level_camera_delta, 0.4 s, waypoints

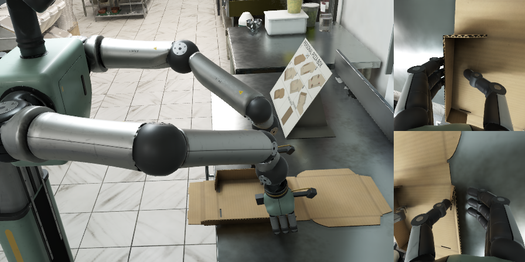R 193 777 823, 21 94 26, -1 27 -96, 33, tips 0 -27 146, 23 24 146, 0 24 146, -23 23 146. L 164 791 1038, 1 97 23, 1 23 -97, 26, tips 0 17 141, 23 -27 147, 0 -27 147, -23 -27 147. Base. Camera 812, -3 50 86, 100 6 0

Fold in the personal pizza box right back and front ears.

R501502499500500500498t500502499i500499500m500500500r500499500 L500507499498501500506t500508503i500503499m500503499r500501500 B500500500
